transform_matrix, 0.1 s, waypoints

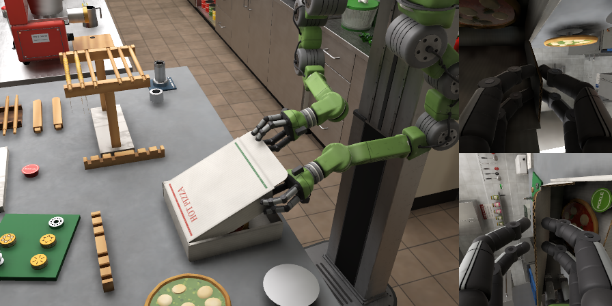R 389 -10 1067, 96 -8 -27, -27 3 -96, 13, tips 19 -13 147, 18 16 147, -18 16 147, -18 -16 147. L 471 189 999, 96 9 -28, -8 100 5, 1, tips 18 10 147, 18 -7 146, -18 -9 147, -18 9 147. Base. Camera 978 1030 1826, -35 -75 -56, -91 41 2
right matrix: -0.085 -0.271 0.959 0.389 -0.996 0.029 -0.080 -0.010 -0.006 -0.962 -0.272 1.067; gripper: 0.013; thumb: 0.019 -0.013 0.147; index: 0.018 0.016 0.147; middle: -0.018 0.016 0.147; ring: -0.018 -0.016 0.147
left matrix: -0.284 -0.080 0.956 0.471 0.024 0.996 0.090 0.189 -0.959 0.048 -0.280 0.999; gripper: 0.001; thumb: 0.018 0.010 0.147; index: 0.018 -0.007 0.146; middle: -0.018 -0.009 0.147; ring: -0.018 0.009 0.147
base: 0.000 0.000 0.000

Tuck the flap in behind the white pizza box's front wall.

right matrix: -0.075 -0.218 0.973 0.389 -0.997 0.014 -0.074 -0.011 0.002 -0.976 -0.219 1.067; gripper: 0.003; thumb: 0.019 -0.007 0.147; index: 0.018 0.011 0.147; middle: -0.018 0.011 0.147; ring: -0.018 -0.011 0.147
left matrix: -0.286 -0.078 0.955 0.472 0.020 0.996 0.087 0.188 -0.958 0.044 -0.283 0.999; gripper: 0.006; thumb: 0.018 0.012 0.146; index: 0.018 -0.011 0.146; middle: -0.018 -0.012 0.146; ring: -0.018 0.012 0.146
